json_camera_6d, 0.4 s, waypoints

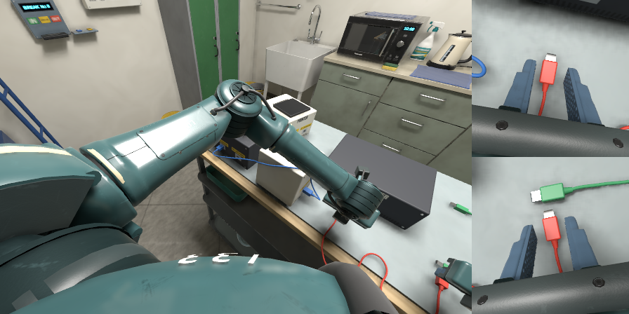R 497 283 409, 36 36 86, 71 50 -50, 32. L 318 158 533, 36 36 86, 71 50 -50, 32. Base. Head 30 45. Camera 539, 0 -71 -71
{"right": {"position": [0.497, 0.283, 0.409], "rotation": [0.610, -0.789, 0.080, 0.708, 0.497, -0.502], "gripper": 0.032}, "left": {"position": [0.318, 0.158, 0.533], "rotation": [0.608, -0.790, 0.074, 0.706, 0.497, -0.505], "gripper": 0.032}, "base": [0.000, 0.000, 0.000], "head": [0.519, 0.784]}

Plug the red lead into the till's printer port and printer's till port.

{"right": {"position": [0.497, 0.295, 0.423], "rotation": [0.609, -0.789, 0.079, 0.708, 0.497, -0.502], "gripper": 0.032}, "left": {"position": [0.318, 0.171, 0.547], "rotation": [0.608, -0.790, 0.074, 0.706, 0.496, -0.506], "gripper": 0.032}, "base": [0.000, 0.000, 0.000], "head": [0.519, 0.784]}
